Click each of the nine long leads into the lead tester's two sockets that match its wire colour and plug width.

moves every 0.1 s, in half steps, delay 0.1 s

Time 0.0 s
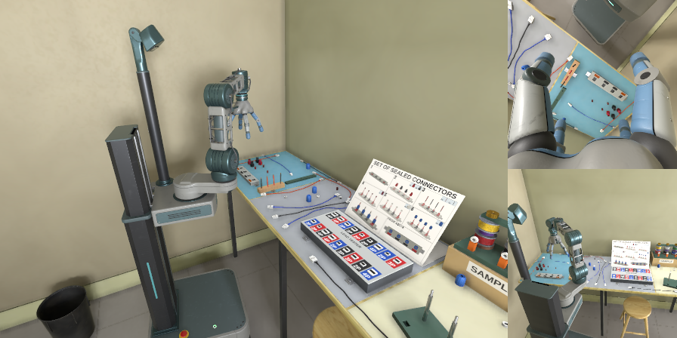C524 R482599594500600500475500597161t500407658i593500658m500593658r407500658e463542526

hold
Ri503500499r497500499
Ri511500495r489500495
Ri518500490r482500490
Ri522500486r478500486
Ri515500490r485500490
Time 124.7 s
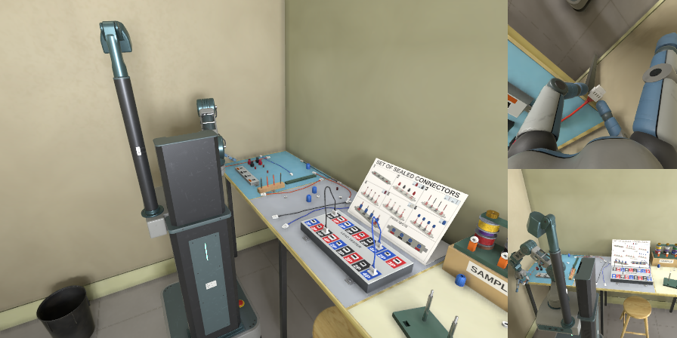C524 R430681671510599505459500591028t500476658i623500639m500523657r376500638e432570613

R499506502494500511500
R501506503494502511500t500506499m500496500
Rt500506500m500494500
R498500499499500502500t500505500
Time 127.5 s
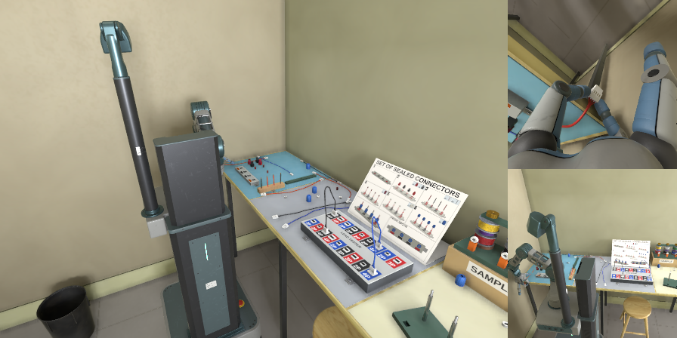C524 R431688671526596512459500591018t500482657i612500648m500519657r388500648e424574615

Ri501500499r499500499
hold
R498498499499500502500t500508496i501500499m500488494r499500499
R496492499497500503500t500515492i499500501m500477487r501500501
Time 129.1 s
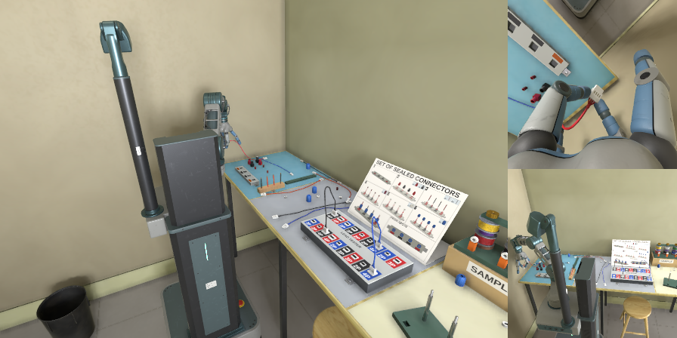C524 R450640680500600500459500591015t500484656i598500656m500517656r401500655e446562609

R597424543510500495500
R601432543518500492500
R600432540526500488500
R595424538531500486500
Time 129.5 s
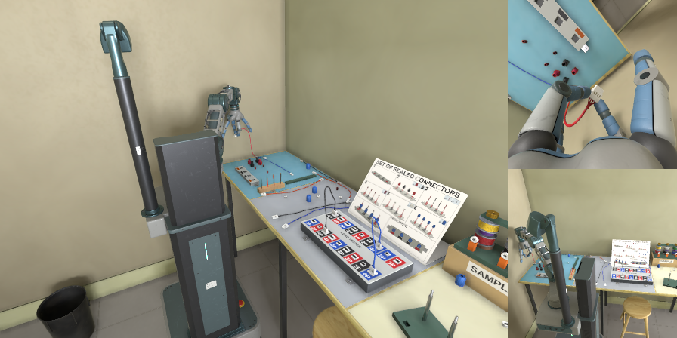C524 R471624688503599509459493591015t500484656i598500656m500517656r401500655e452565612

R582414533532500484500
R564404522531502482500
R543404512527502485500
R523410507524500488500
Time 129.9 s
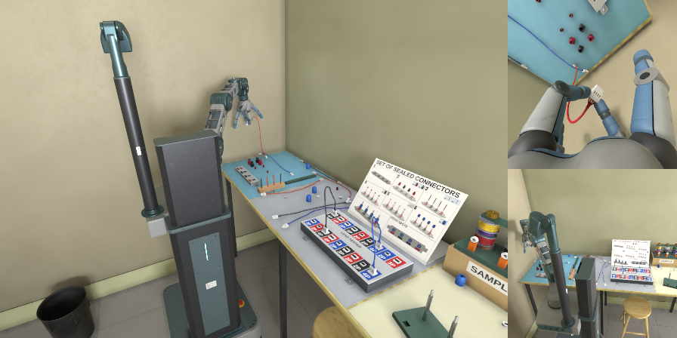C524 R487606695514594531458478588015t500484656i598500656m500517656r401500655e453561609

R516426502519500490500
R510444502514500490500
R504464501509500493500
R502484501505500498500
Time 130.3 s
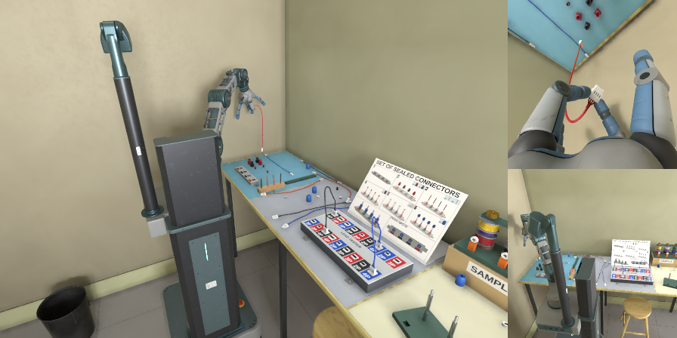C524 R490591695520588542456470585015t500484656i598500656m500517656r401500655e451557605

hold
R500500500
hold
hold
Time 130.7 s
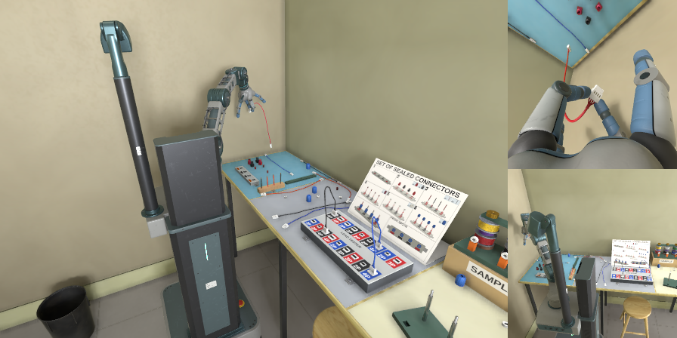C524 R490590696521588543456469584015t500484656i598500656m500517656r401500655e452557604

hold
hold
hold
hold
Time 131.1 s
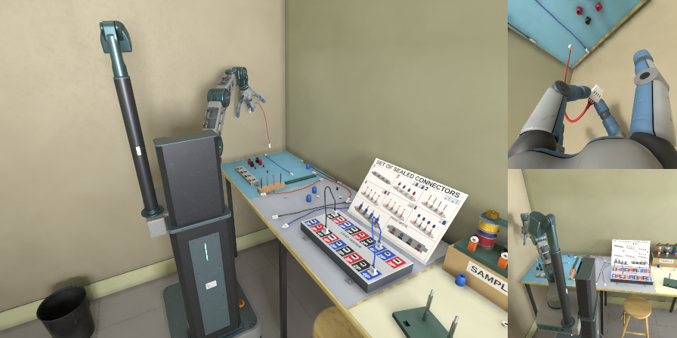C524 R490590696521588543456469584015t500484656i598500656m500517656r401500655e452557604

hold
hold
hold
hold
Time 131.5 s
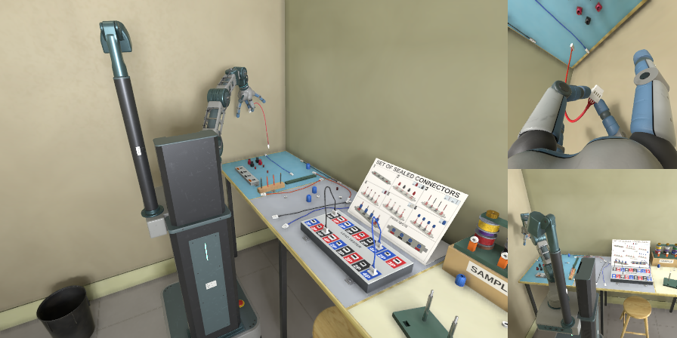C524 R490590696521588543456469584015t500484656i598500656m500517656r401500655e452557604

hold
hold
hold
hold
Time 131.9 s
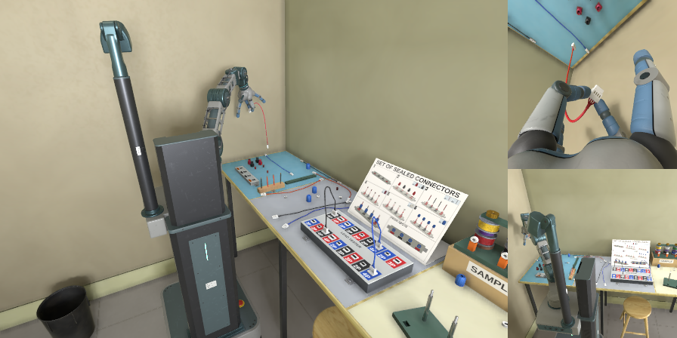C524 R490590696521588543456469584015t500484656i598500656m500517656r401500655e452557604

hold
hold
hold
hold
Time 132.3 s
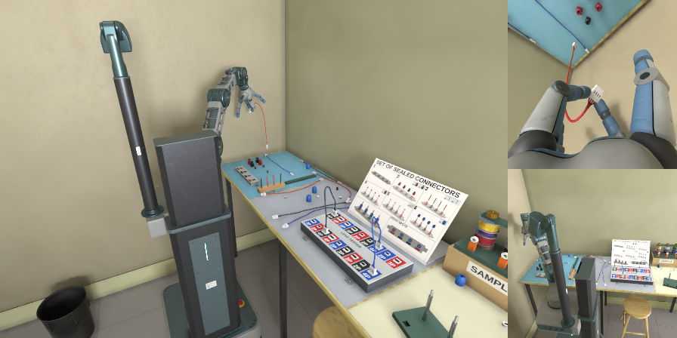C524 R490590696521588543456469584015t500484656i598500656m500517656r401500655e452557604

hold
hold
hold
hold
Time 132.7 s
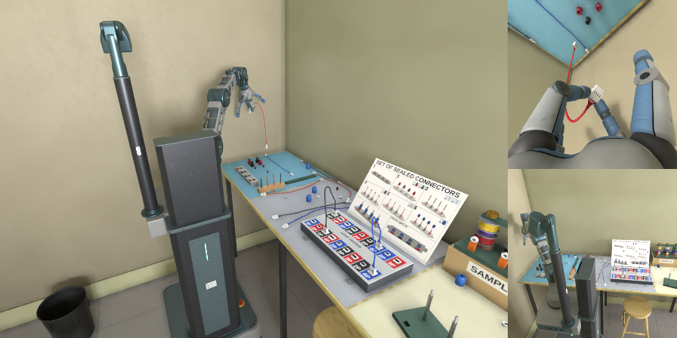C524 R490590696521588543456469584015t500484656i598500656m500517656r401500655e452557604

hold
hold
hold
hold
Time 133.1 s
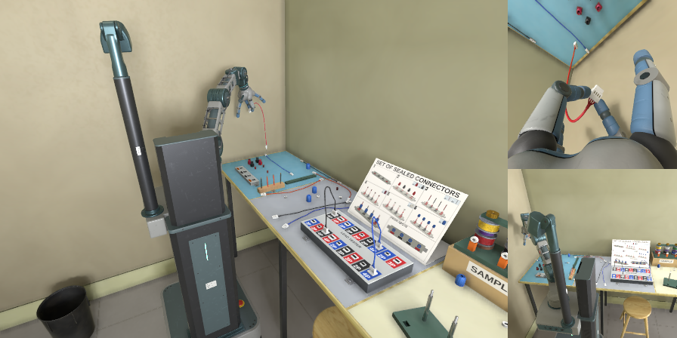C524 R490590696521588543456469584015t500484656i598500656m500517656r401500655e452557604

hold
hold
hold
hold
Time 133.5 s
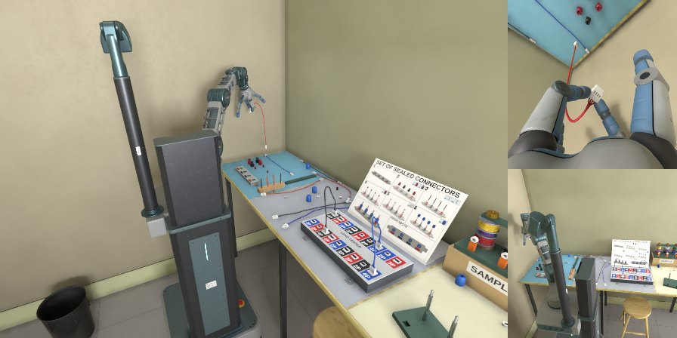C524 R490590696521588543456469584015t500484656i598500656m500517656r401500655e452557604

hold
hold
R495500496497502501500
R488498491497502503500
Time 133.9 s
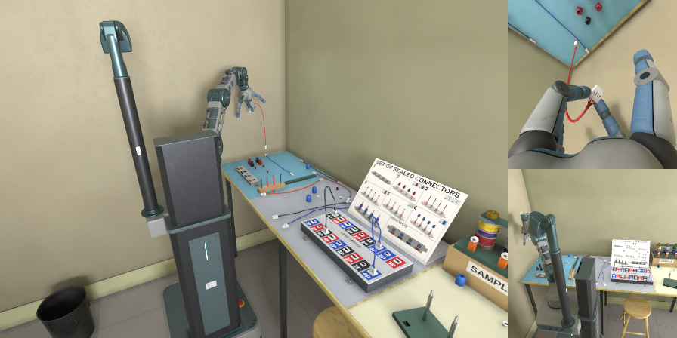C524 R490590695520588543456469585015t500484656i598500656m500517656r401500655e451557605

R475496482493502506500
R465494469491506507500
R451494460492510510500
R437494452493516512500e476478463
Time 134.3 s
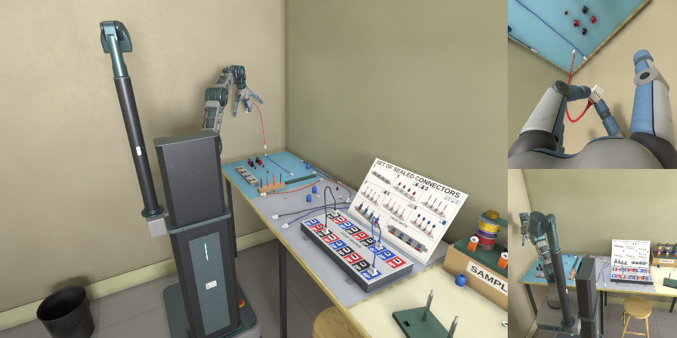C524 R482589690517591538461471588015t500484656i598500656m500517656r401500655e447554602

R424494441494526517500
R408494437494534521500
R396496435495538524500
R398498431500542523500
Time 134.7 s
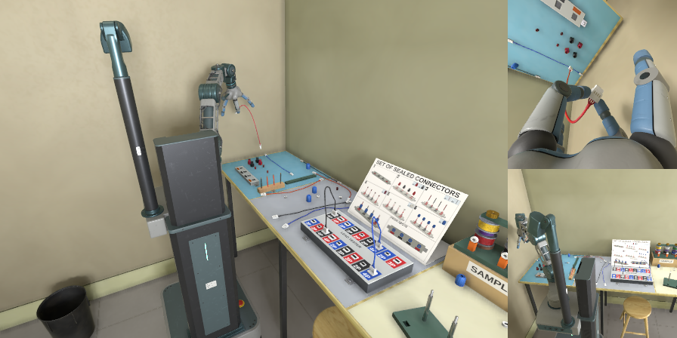C524 R463588677512594532486470594015t500484656i598500656m500517656r401500655e441548591

R400498432500546522500
R395498432500546522500
R392498435500546522500
R397498433502546522500
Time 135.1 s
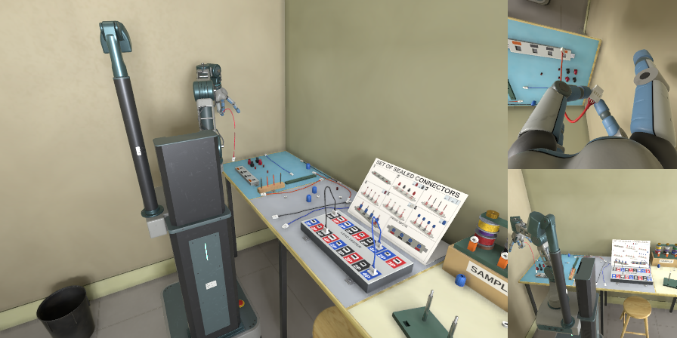C524 R442588663508595530522469592015t500484656i598500656m500517656r401500655e438544577

R397498433504546523500
R395498432506546524500
R395496432508546524500
R395496432507544526500
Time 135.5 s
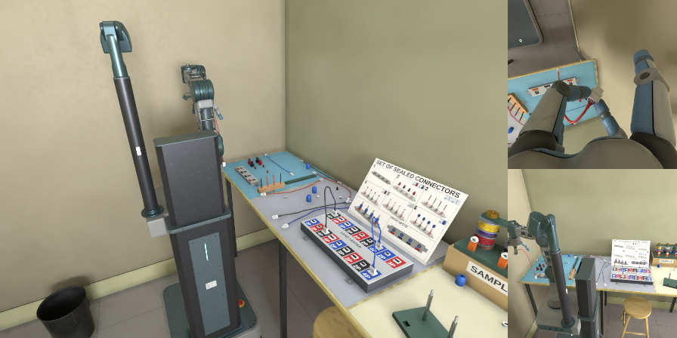C524 R420587649503594534557470577015t500484656i598500656m500517656r401500655e439542565

R394498434506544528500
R396498435506542530500
R404498438506538530500
R414498444505534527500e517500506
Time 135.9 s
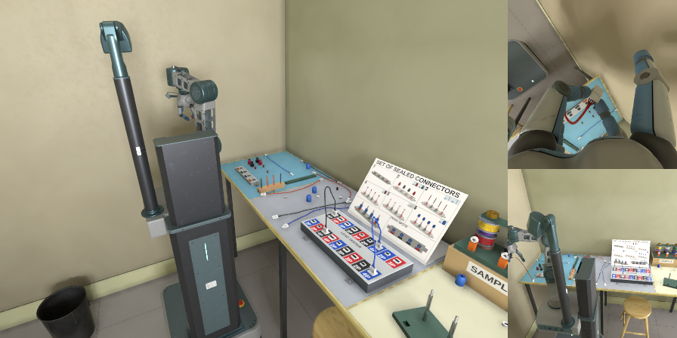C524 R398587635495592540582481554015t500484656i598500656m500517656r401500655e443543562

R430498454502530524500e509498510
R444498462499524521500e502502511
R457498473498516516500
R470498482498510510500
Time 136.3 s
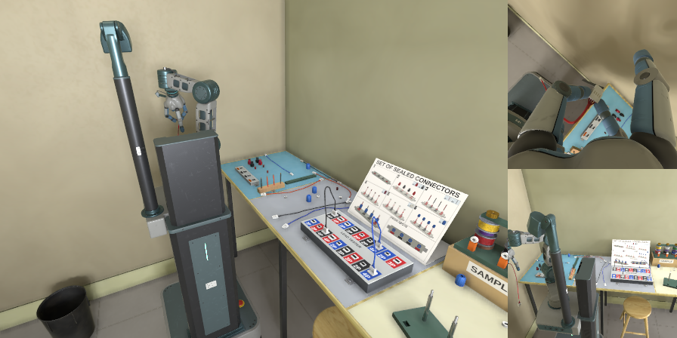C524 R386587627489590542592494538015t500484656i598500656m500517656r401500655e443543565

R487498489498504506500
hold
hold
hold
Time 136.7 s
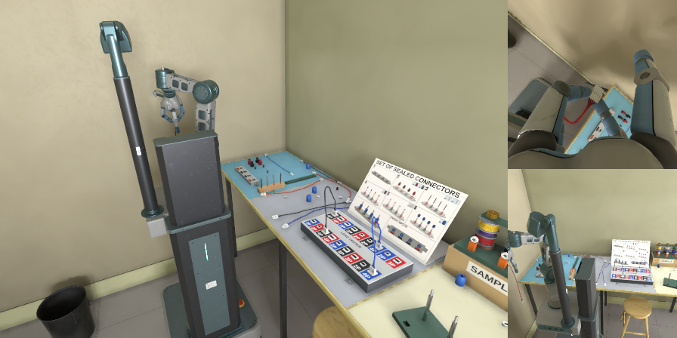C524 R384586626487590541593497536015t500484656i598500656m500517656r401500655e443543566

hold
hold
hold
hold
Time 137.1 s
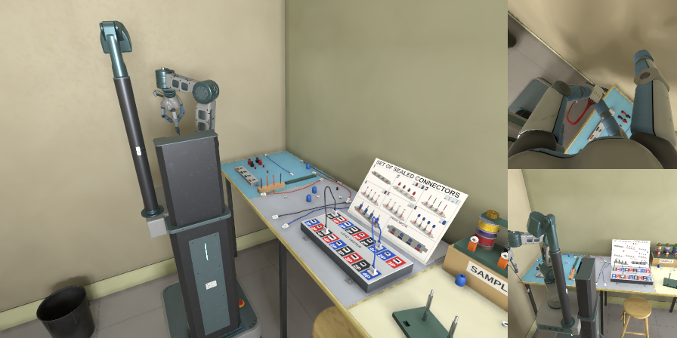C524 R384586626487590541593497536015t500484656i598500656m500517656r401500655e443543565

hold
B497500499
B491500495
B482500491
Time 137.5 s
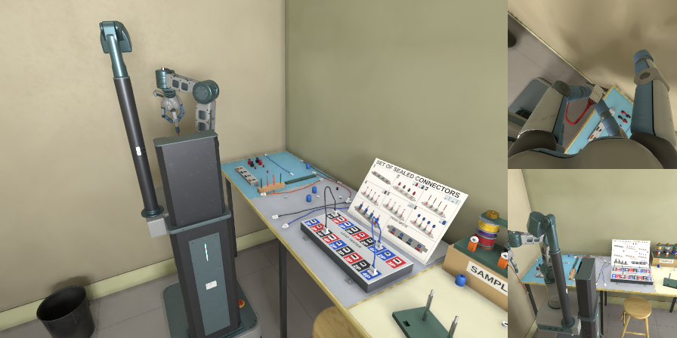C524 R385587625487590541593497536015t500484656i598500656m500517656r401500655e444543564

R501498498 B473500486
B465501482
B458501478
B452501476
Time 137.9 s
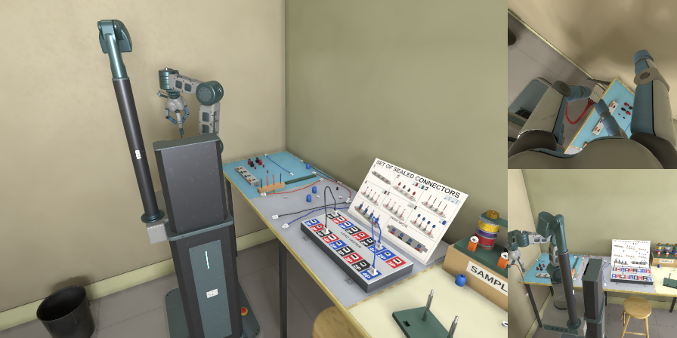C524 R396586613489590542595497531015t500484656i598500656m500517656r401500655e452543549

B446501475
B441502471
B437502469
R503498499 B434502469
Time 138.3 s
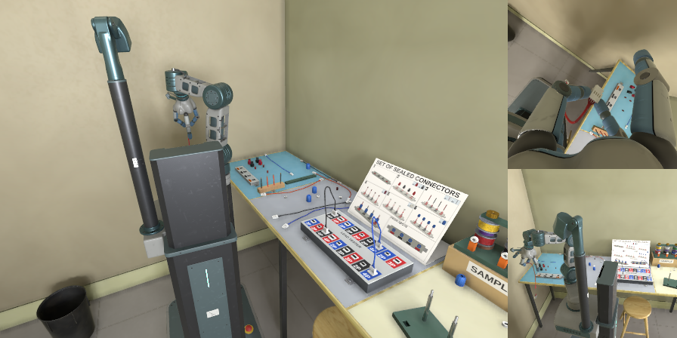C524 R415586591493590543597497522015t500484656i598500656m500517656r401500655e464543522

R501500498500502500500 B432502470
B431502468
R500500500 B431502468
B433502468
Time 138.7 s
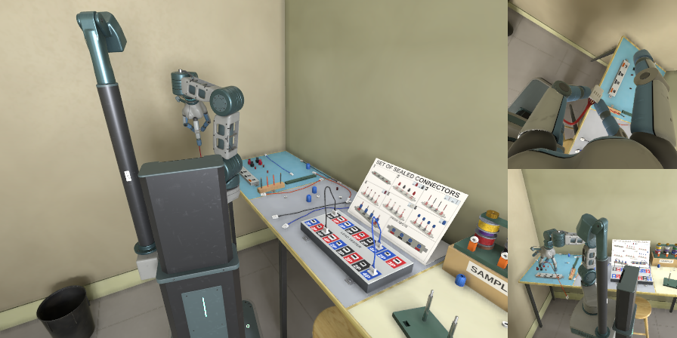C524 R433586562498590543599497512015t500484656i598500656m500517656r401500655e476543489

B436502469
B439502471
B443502474
B449501477
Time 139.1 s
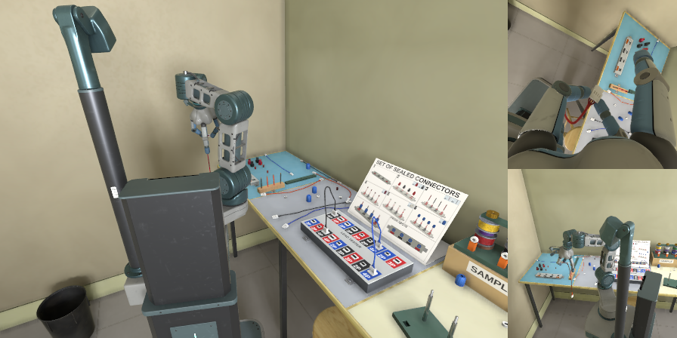C524 R447586535502590543600497503015t500484656i598500656m500517656r401500655e483543459

B456501481
B463501483
R497500501 B470501485
R497500501 B477501490
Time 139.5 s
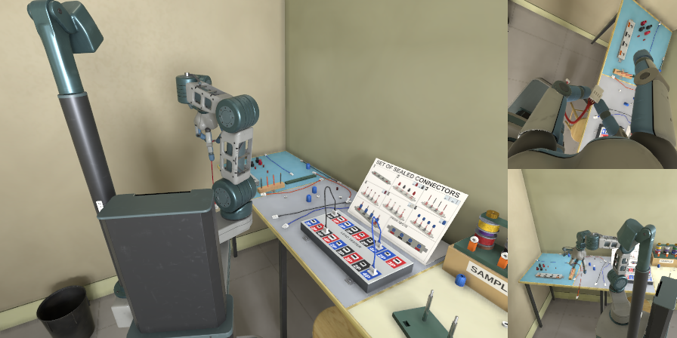C524 R455586518504590543600497497015t500484656i598500656m500517656r401500655e486543439

B486501495
B495500498
R500502504 B500500495
B502500487
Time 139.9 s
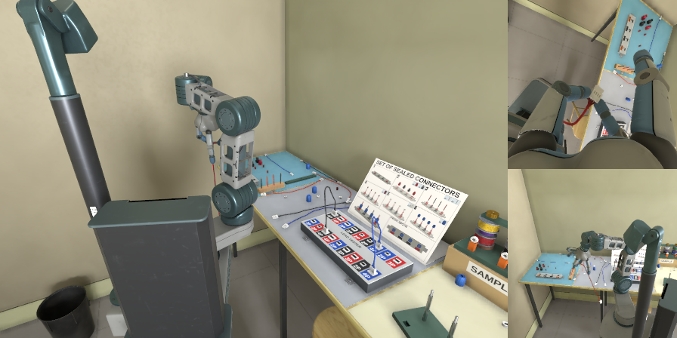C524 R456586514505590543600497496015t500484656i598500656m500517656r401500655e486543435

B502500477
B502500468
B503500460
R503500499 B504500453
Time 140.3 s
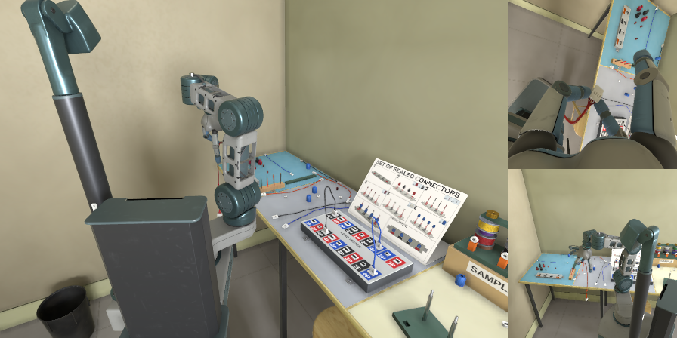C524 R466586514509590542599497487015t500484656i598500656m500517656r401500655e489543433

B505500447
B505500441
B505500435
B506500430
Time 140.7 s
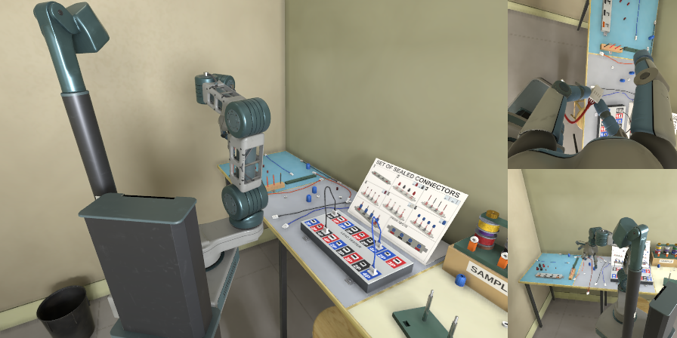C524 R486586511516590540595497469015t500484656i598500656m500517656r401500655e494543426

B506500425
R502500501 B507500422
B507500420
B507500418
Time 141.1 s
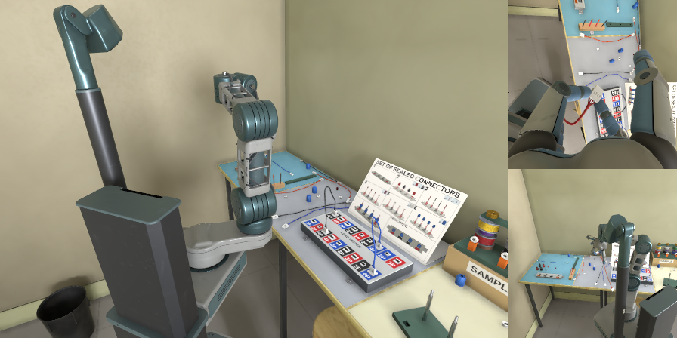C524 R510586501525590536586497448015t500484656i598500656m500517656r401500655e499543417

B507500417
B507500418
B507500421
B506500423
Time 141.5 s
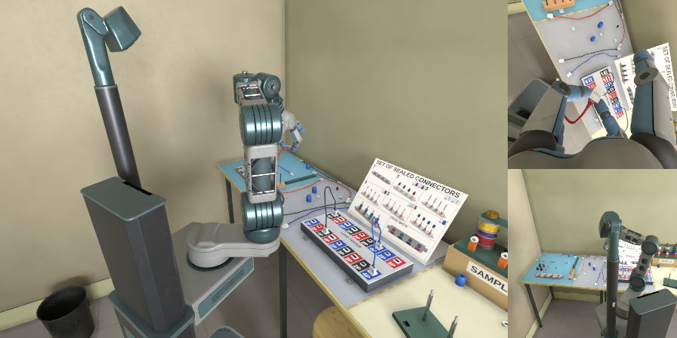C524 R533586485533590528570497429015t500484656i598500656m500517656r401500655e501543407

B506500426
B506500431
B506500437
R499500502 B505500443
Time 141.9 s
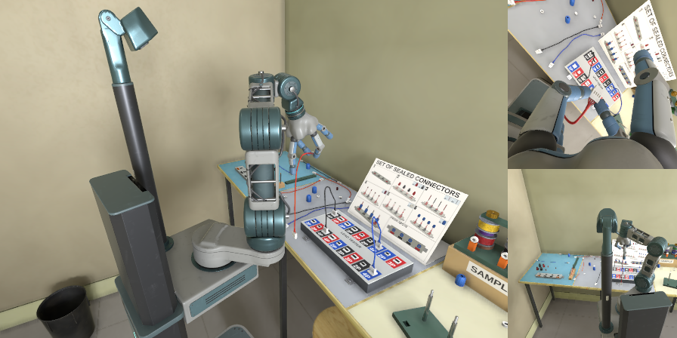C524 R549586468538590521554497416015t500484656i598500656m500517656r401500655e501543397

B504500450
B504500457
B503500466
B503500474
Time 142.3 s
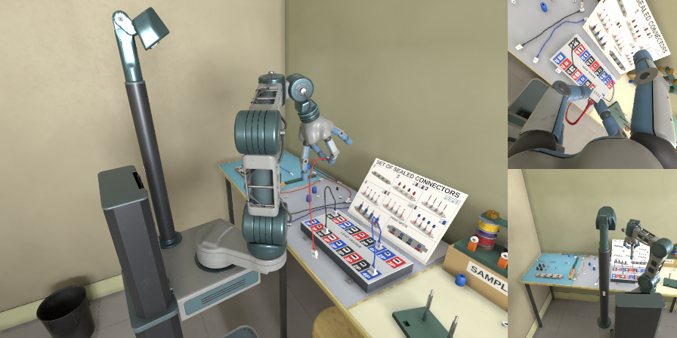C524 R557586455540590515542497409015t500484656i598500656m500517656r401500655e500543392

B502500483
R499500502 B501500492
hold
hold
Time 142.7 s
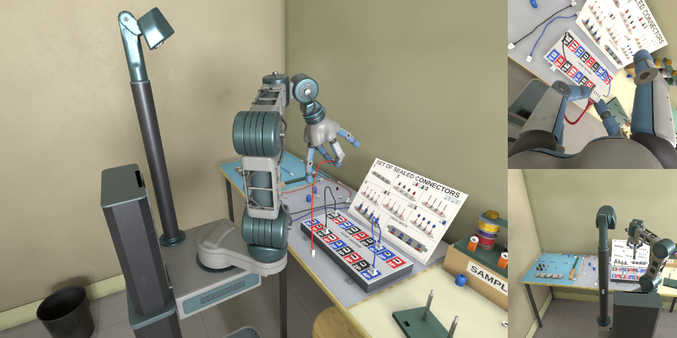C524 R558586451541590514539497408015t500484656i598500656m500517656r401500655e500543390

hold
hold
hold
hold
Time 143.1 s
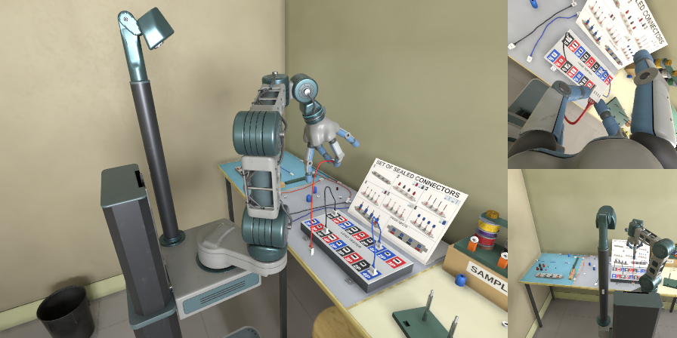C524 R558586452541590514539497408015t500484656i598500656m500517656r401500655e500543390

hold
hold
hold
hold
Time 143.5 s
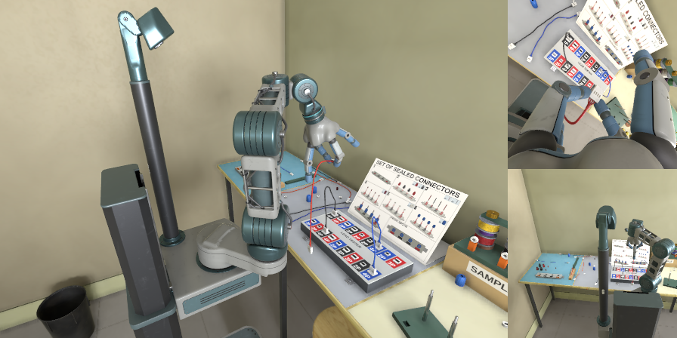C524 R558586452541590514539497408015t500484656i598500656m500517656r401500655e500543391

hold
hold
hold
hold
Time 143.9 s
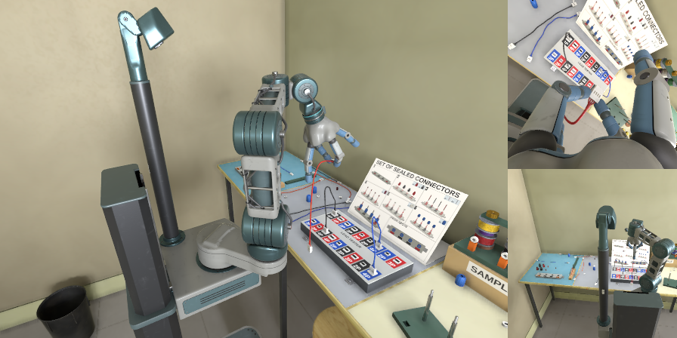C524 R558586452541590514539497408015t500484656i598500656m500517656r401500655e500543390

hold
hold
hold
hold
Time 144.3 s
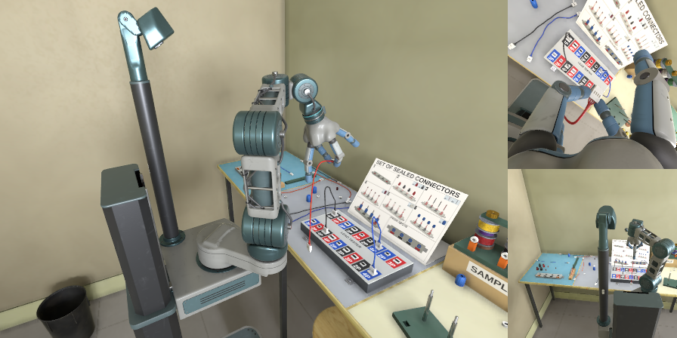C524 R558586452541590514539497408015t500484656i598500656m500517656r401500655e500543390

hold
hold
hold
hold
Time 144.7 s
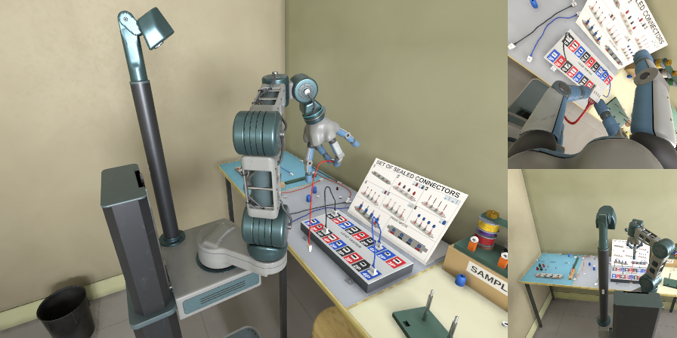C524 R558586452541590514539497408015t500484656i598500656m500517656r401500655e500543390

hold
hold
R501512498498500506500
R501526498496500511500t500517491m500474484r502500501
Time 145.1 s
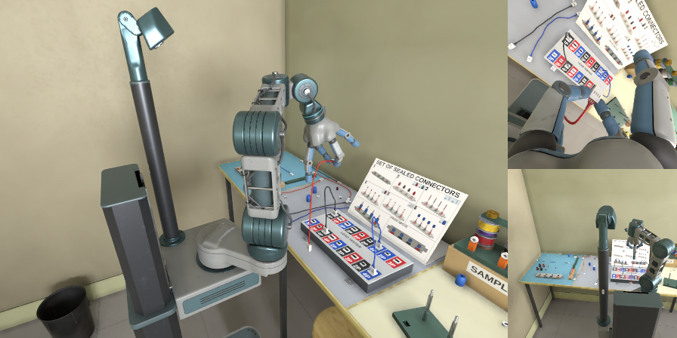C524 R558587452540591514539497408015t500484656i598500656m500517656r401500655e500543391

R502546501494500517500t500513493m500478488
R503562503493500523500t500511494m500482490
R508580512492500527500t500509495m500485492
R514590525492500527500t500508496i500500499m500486493
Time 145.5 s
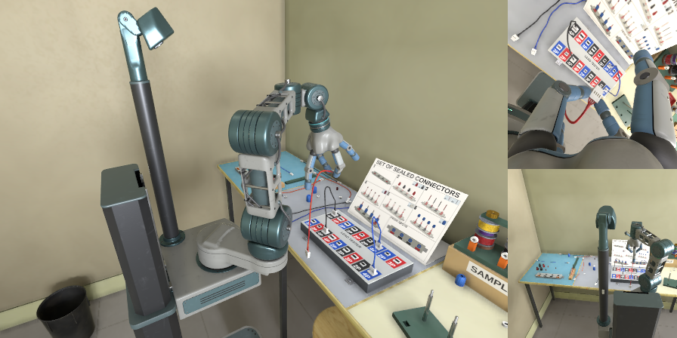C524 R559600452525596508539497408016t500483656i598500656m500518657r403500656e498543394

R525584548495498526500t500507497m500488494
R536570567496498522500i499500500m500489495
R545560579499498515500t500507497m500490495
R547558584500498506500t500506497
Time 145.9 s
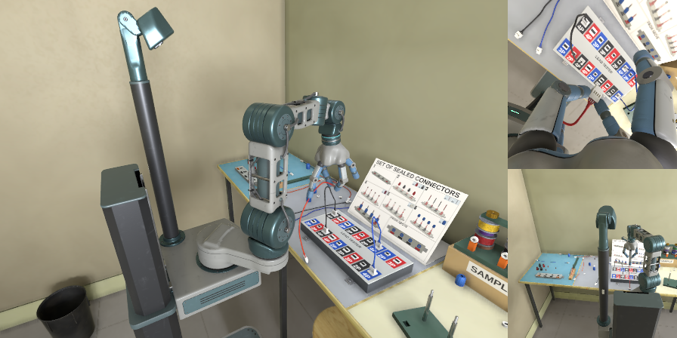C524 R565616465510599504540500408016t500483657i597500656m500518657r403500656e510543410

R550554583m500490496
R552552582m500491496
R559548582499500504500t500506498
R564546580496500511500
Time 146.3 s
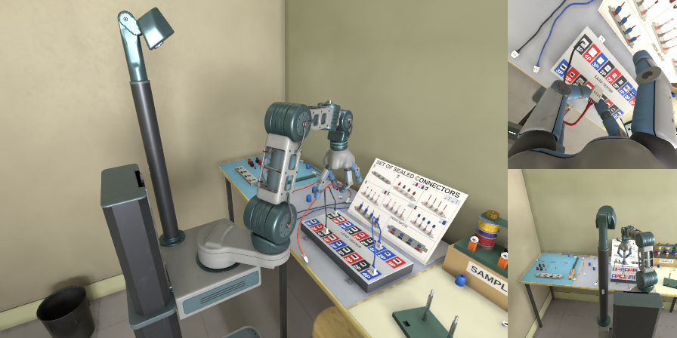C524 R576627482507600503540500408017t500483657i597500656m500518657r403500656e523547429

R567552577494500515500e588562595
R564560569494500517500
R550578549494500515500
R533594532495498513500
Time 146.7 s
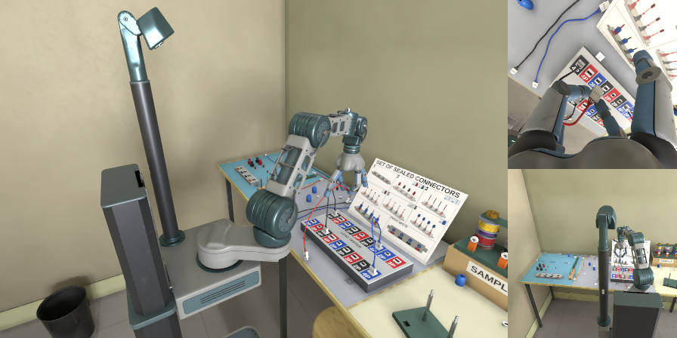C524 R589639495495600497540500409017t500483657i597500656m500518657r403500656e541561448

R512600513494500517500
R497594501491500522500
R485574494487500529500
R476552489485500533500
